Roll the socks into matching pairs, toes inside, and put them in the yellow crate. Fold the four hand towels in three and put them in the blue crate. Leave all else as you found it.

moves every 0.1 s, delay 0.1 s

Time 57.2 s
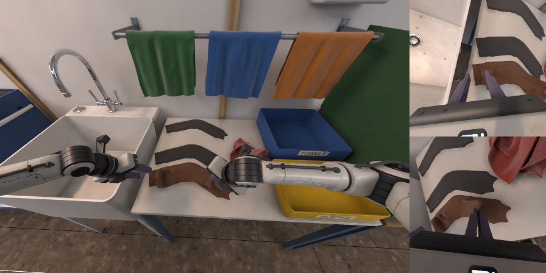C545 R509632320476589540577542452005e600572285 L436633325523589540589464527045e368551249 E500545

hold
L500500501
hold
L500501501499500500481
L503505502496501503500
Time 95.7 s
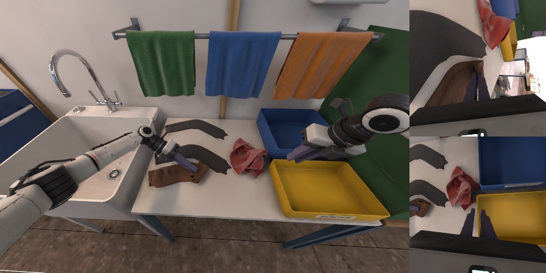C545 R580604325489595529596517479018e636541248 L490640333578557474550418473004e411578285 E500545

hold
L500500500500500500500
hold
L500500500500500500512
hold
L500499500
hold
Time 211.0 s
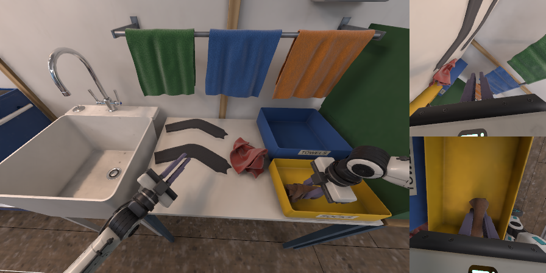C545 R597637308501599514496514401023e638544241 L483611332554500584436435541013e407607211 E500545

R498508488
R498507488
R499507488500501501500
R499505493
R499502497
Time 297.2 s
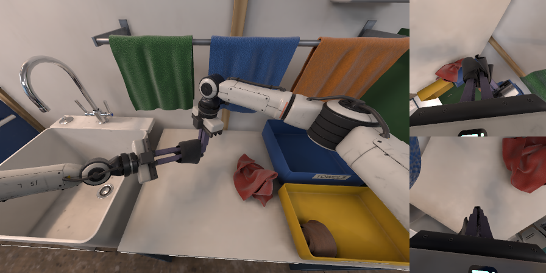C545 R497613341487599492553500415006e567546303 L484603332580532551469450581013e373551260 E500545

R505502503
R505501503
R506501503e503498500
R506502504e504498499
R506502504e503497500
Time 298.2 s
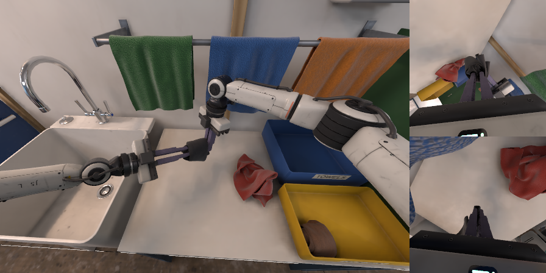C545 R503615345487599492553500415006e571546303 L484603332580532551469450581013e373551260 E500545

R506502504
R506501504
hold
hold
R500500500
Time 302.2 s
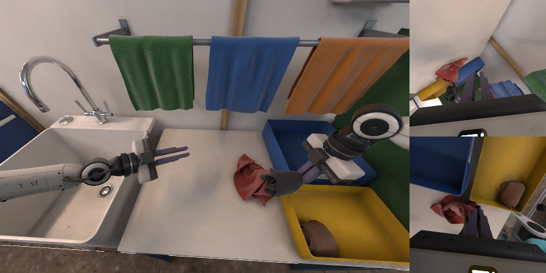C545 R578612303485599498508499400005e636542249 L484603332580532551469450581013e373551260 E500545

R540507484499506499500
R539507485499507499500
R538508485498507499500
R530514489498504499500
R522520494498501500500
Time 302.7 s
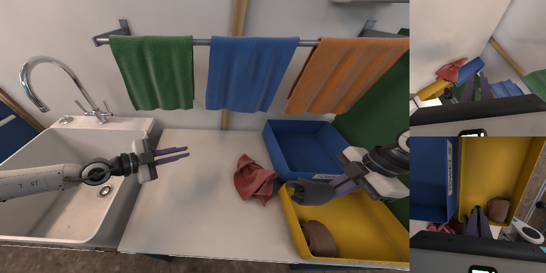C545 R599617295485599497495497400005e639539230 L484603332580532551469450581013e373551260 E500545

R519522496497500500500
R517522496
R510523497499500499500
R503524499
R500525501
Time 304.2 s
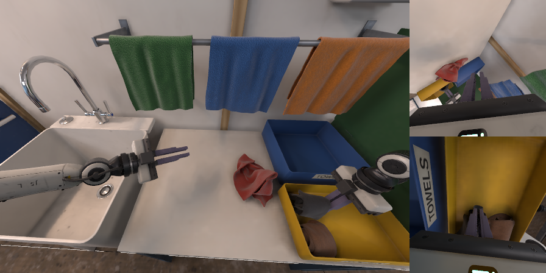C545 R607637293486599494496493400005e639541232 L484603332580532551469450581013e373551260 E500545

R498504504498500500500
R498506504498500500500
R498506504498500500500
R499505504498501500500
R498505504498501501500
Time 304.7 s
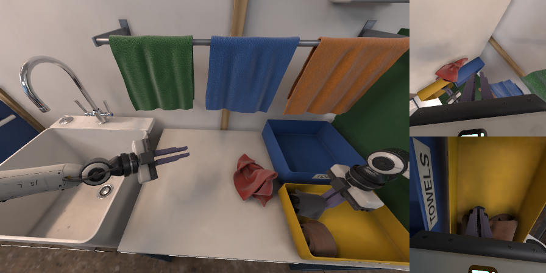C545 R606640295486599490496490401005e638543236 L484603332580532551469450581013e373551260 E500545

R497504505
R496502506
R496501507e499499510
R497501508
R496501508
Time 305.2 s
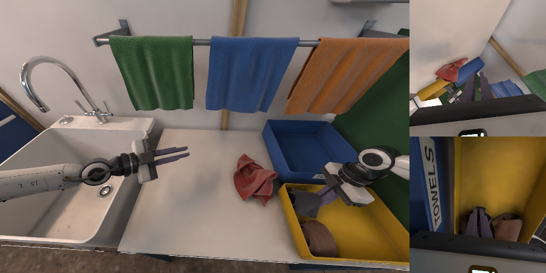C545 R605642299485598489495488401005e638544241 L484603332580532551469450581013e373551260 E500545

R496501507
R496501507
R496501507
R498501504
hold
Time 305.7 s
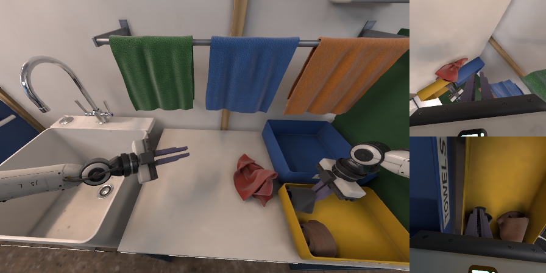C545 R602642302485598489495488401005e637545245 L484603332580532551469450581013e373551260 E500545

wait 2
R500500499500500500515
hold
R500501499
R500501498
R504500498
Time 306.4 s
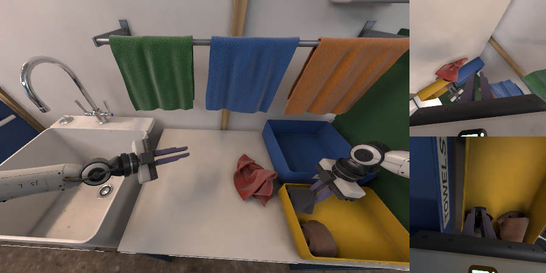C545 R602642302485598489495488401020e637545245 L484603332580532551469450581013e373551260 E500545

R509499499
R511499499
R510499499
R510499499
R510497498500500499500
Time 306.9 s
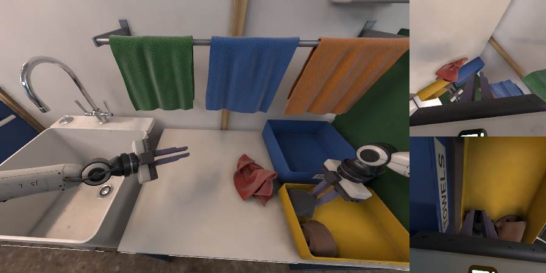C545 R607642301485598489495488401020e637545243 L484603332580532551469450581013e373551260 E500545

R509487496502499498500
R509476494504499497500
R508471493505500496500
R507472493505500496500
R504473495504497497500
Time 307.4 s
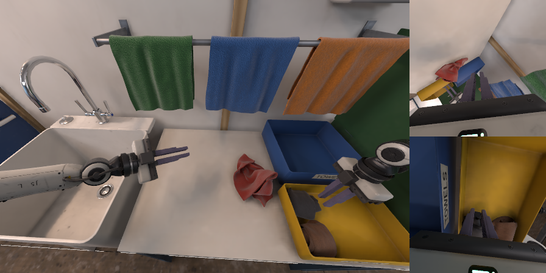C545 R612633299489599494495494400020e639541234 L484603332580532551469450581013e373551260 E500545

R500472497502495497500
R498472498501494496500
R498473498501494496500
R498473497501494496500
R498475497501494497500
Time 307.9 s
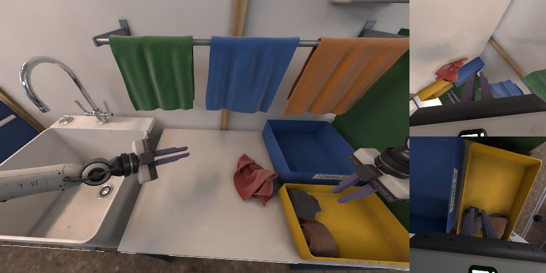C545 R612617297497600499504500400020e639538227 L484603332580532551469450581013e373551260 E500545

R499485498
R500495500
hold
hold
R486499504500492498534
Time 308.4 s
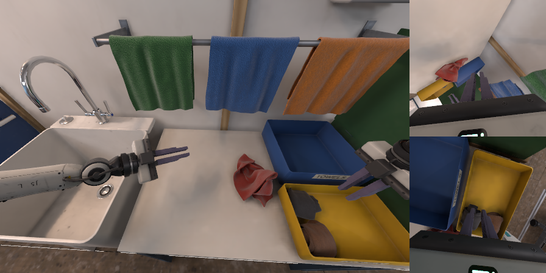C545 R612610296499600500509500400020e639538226 L484603332580532551469450581013e373551260 E500545

R472498507500484497500
R467498509500482497500
R468499509500482498500
R468498509500482498500
R468498509500482498500
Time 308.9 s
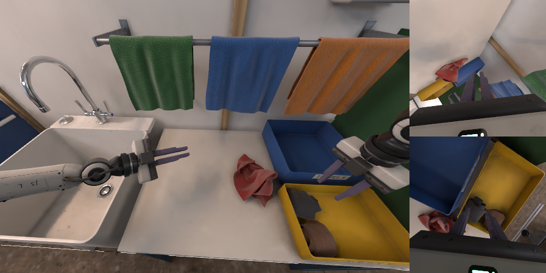C545 R600609299503600501531500405048e639540237 L484603332580532551469450581013e373551260 E500545

R468498509500482498500e494501531
R468498509500483498500
R468497509501483498500
R468498509501482498500
R470502510501483497500
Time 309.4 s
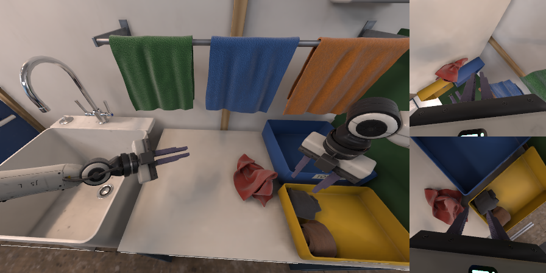C545 R580608304508600503564498423054e634541255 L484603332580532551469450581013e373551260 E500545

R470505512502484497500
R470507512502485498500
R471507511503485498500
R471507511503485497500e482500526
R471506511503485497500e479500526
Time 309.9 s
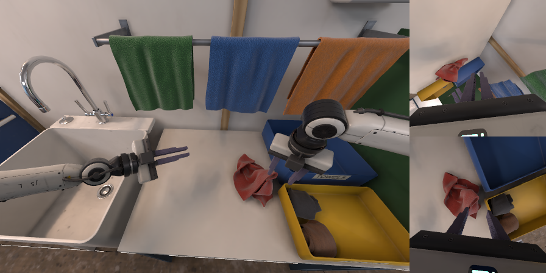C545 R564610311511599510585496447054e624544272 L484603332580532551469450581013e373551260 E500545

R470506512503484498500
R470507512503485498500
R471506512503485497500
R472508511503485497500
R477515509502488499500
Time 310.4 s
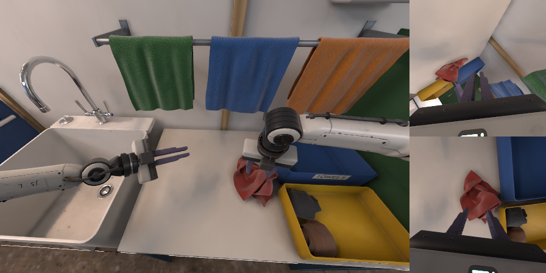C545 R549614316513598518595493471054e611545286 L484603332580532551469450581013e373551260 E500545

R484522507501492500500
R487525506502494499500
R487525506502494499500
R487524506502494500500e489509505
R488523505502495500500
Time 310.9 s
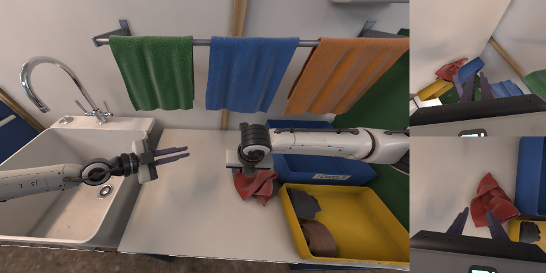C545 R537625321512596524599490490054e602552291 L484603332580532551469450581013e373551260 E500545

R493514503501497500500
hold
R500500500
hold
R500501501
R502508504
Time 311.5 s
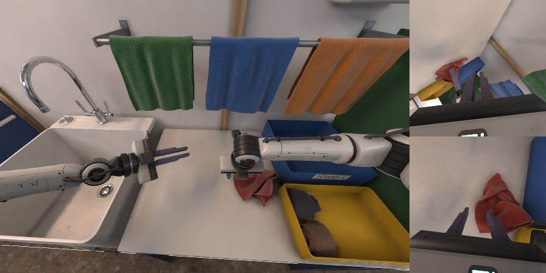C545 R534632322511596526599490495054e599554292 L484603332580532551469450581013e373551260 E500545

R503516507
R504520508
R503519508
R502514505
R500509501
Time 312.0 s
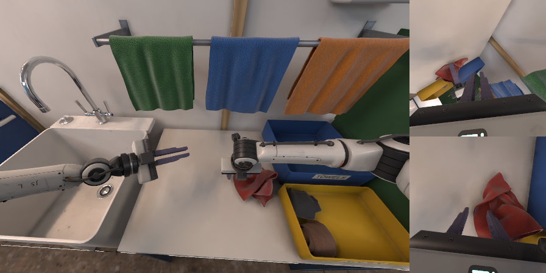C545 R535640326511596525599490495054e599558291 L484603332580532551469450581013e373551260 E500545

R499506500
R500505500
R500504500
hold
hold
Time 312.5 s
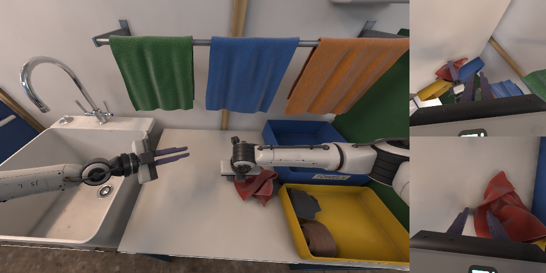C545 R535644326511596526599490495054e598560291 L484603332580532551469450581013e373551260 E500545

hold
R501500500500500500497
R502499500
R503499500
R503500500
R502500500500500500497
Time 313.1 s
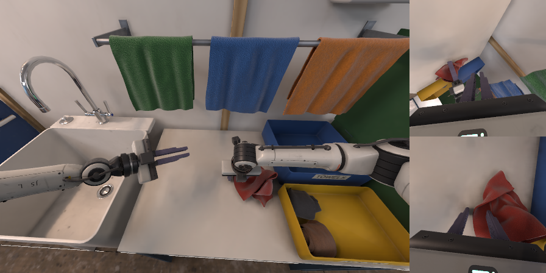C545 R536644326511596526599490495051e599560291 L484603332580532551469450581013e373551260 E500545

R502500499
R503500499500500500497
R503500500
R502500500500500500497
R502499500
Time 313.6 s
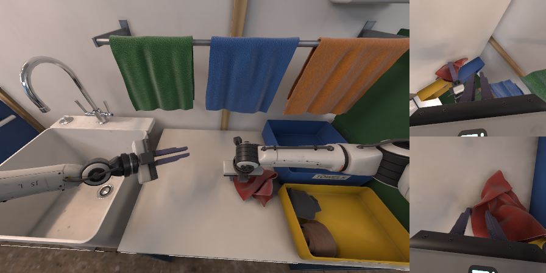C545 R537644326511596526599490495043e600560290 L484603332580532551469450581013e373551260 E500545

R502499500500500500497
R502500500
R502500500500500500497
R503500500
R503500500500500500497
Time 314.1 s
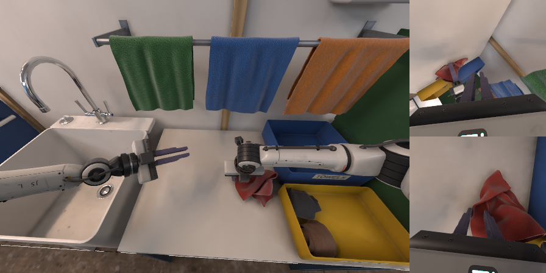C545 R539643326511596526599490495037e601559290 L484603332580532551469450581013e373551260 E500545

R502500500
R501500500500500500497
hold
R500500500500500500497
hold
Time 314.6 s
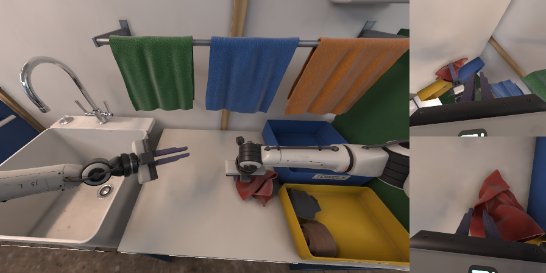C545 R539643326511596526599490495028e602559289 L484603332580532551469450581013e373551260 E500545

R500500500500500500497
hold
R500500500500500500497
hold
R500500500500500500497
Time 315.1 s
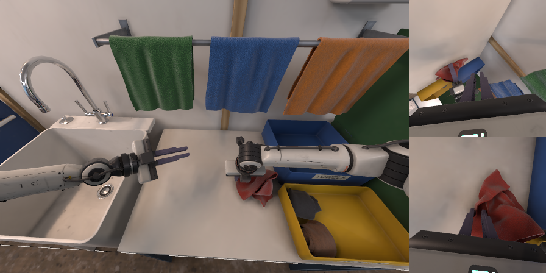C545 R539643326511596526599490495022e602559289 L484603332580532551469450581013e373551260 E500545

hold
R500500500500500500497
hold
R500500500500500500497
hold
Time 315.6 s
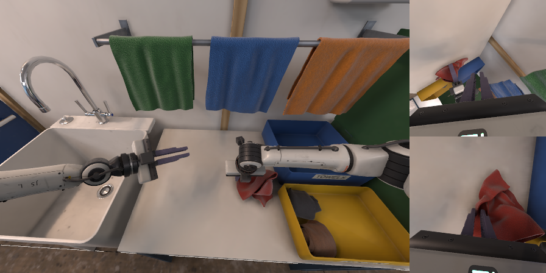C545 R539643326511596526599490495013e602559289 L484603332580532551469450581013e373551260 E500545

R500500500500500500497
hold
R500500500500500500497
hold
R500500500500500500497
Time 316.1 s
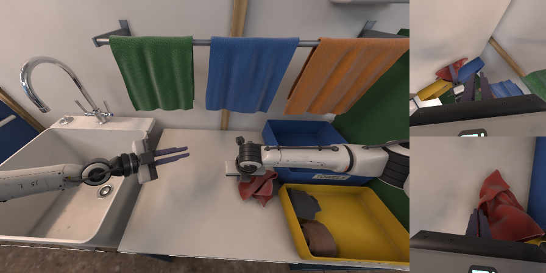C545 R539643326511596526599490495004e602559289 L484603332580532551469450581013e373551260 E500545

hold
hold
hold
hold
R500500500500500500505
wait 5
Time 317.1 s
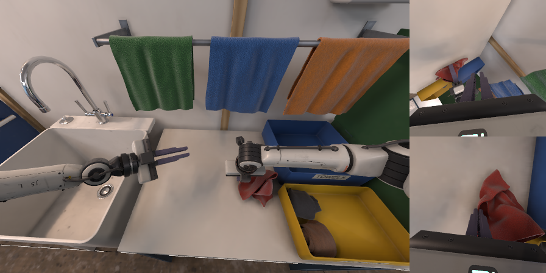C545 R539643326511596526599490495003e602559289 L484603332580532551469450581013e373551260 E500545

R500489500500497500500e502490502
R499477500500495500500
R498473500500494500500
R498474500500494500500
R498474500500494500500
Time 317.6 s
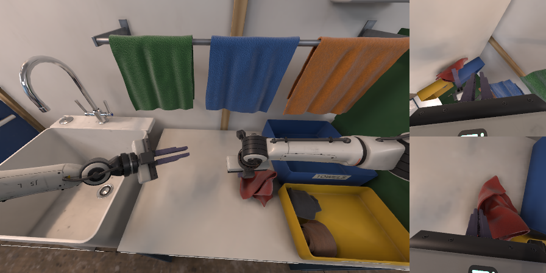C545 R539634326509596527599490503003e604554290 L484603332580532551469450581013e373551260 E500545

R498474500499493499500
R498474500498491497500
R498475501497488495500
R498475501496487494500
R498475501496486494500e493482506
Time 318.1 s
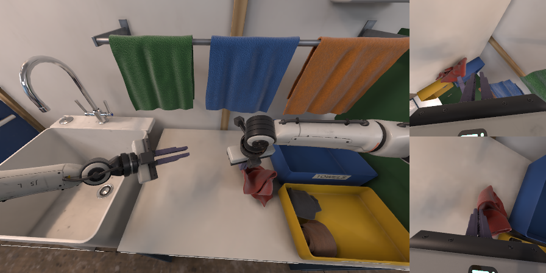C545 R538619326509596525597485521003e604546290 L484603332580532551469450581013e373551260 E500545

R498474501497486494500e492481506
R498474502497486494500e492482505
R498475502496486494500
R498474501496487494500
R498474501497487494500
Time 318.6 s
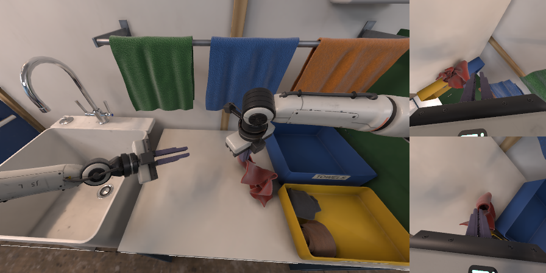C545 R537605327514597522585477547003e601537293 L484603332580532551469450581013e373551260 E500545

R498474501497486494500
R499475501496486494500
R499475502497487494500
R499473503501487495500
R499472504505487496500
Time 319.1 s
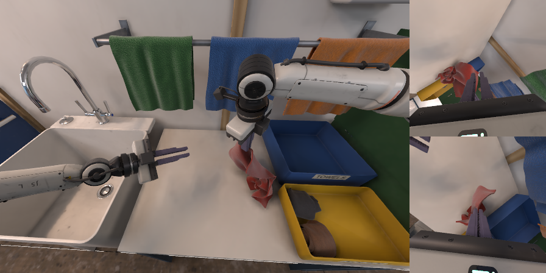C545 R536591328519596521567472569003e596529295 L484603332580532551469450581013e373551260 E500545

R500471504506487496500e500482496
R501471504506486496500e502481494
R501471504506486496500
R500471505507487496500
R500471505507487496500
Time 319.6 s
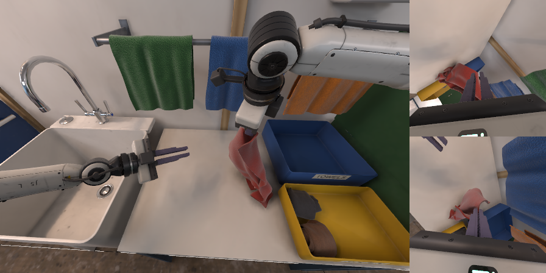C545 R536574330518591537545459579003e597520292 L484603332580532551469450581013e373551260 E500545

R501471505506487496500
R501471504506487496500
R500471504507487496500
R500470504508490497500
R500469504508492498500
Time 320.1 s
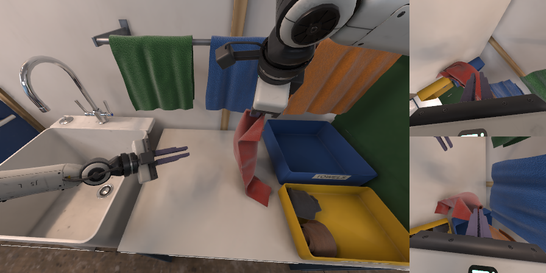C545 R536559332514585551523447582003e600513289 L484603332580532551469450581013e373551260 E500545

R501468505509493499500
R501468505509494499500e506488490
R500468504509494498500e505487490
R500468504509493498500
R500468504509493499500
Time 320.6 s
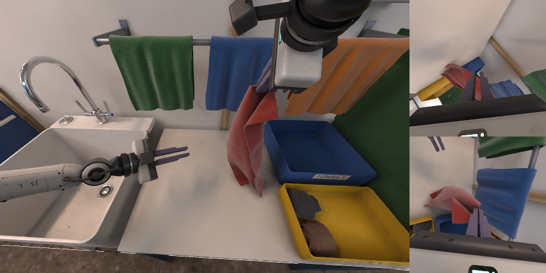C545 R536540335508574567509432573003e604507284 L484603332580532551469450581013e373551260 E500545

R500471504509494499500
R500482502
R500494501502499500500
hold
hold
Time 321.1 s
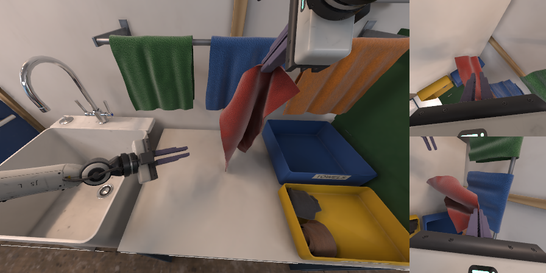C545 R536530336503566575503425566003e606505280 L484603332580532551469450581013e373551260 E500545

hold
hold
hold
hold
hold
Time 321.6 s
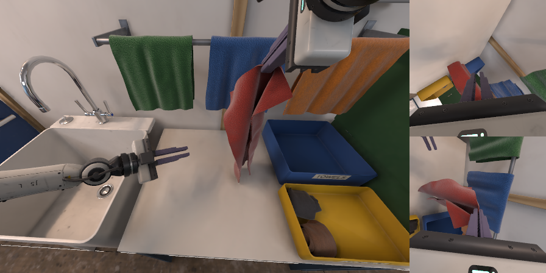C545 R536530336503567575504425566003e606505280 L484603332580532551469450581013e373551260 E500545

hold
hold
hold
hold
hold
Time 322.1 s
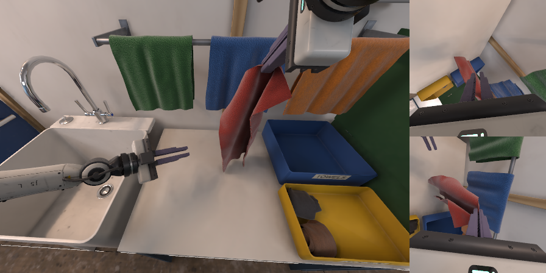C545 R536530336503567575504425566003e606505280 L484603332580532551469450581013e373551260 E500545

hold
hold
hold
hold
hold
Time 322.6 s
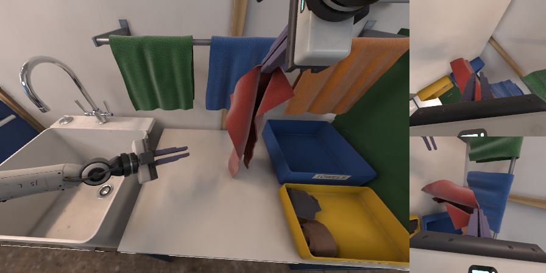C545 R536530336503567575504425566003e606505280 L484603332580532551469450581013e373551260 E500545

hold
hold
hold
hold
hold
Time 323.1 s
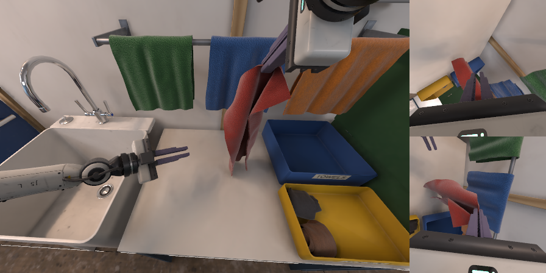C545 R536530336503567575504425566003e606505280 L484603332580532551469450581013e373551260 E500545

hold
hold
hold
hold
hold
